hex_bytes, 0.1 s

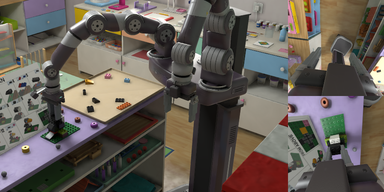R -387 914 1590, 0 100 0, 80 0 -61, 30. L 135 702 1249, 0 100 0, -76 0 65, 94. Base. Camera 1777, 1 45 89, 100 -1 0

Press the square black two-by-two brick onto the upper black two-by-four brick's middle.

803808807800800800CB4800800800800800800000800800800
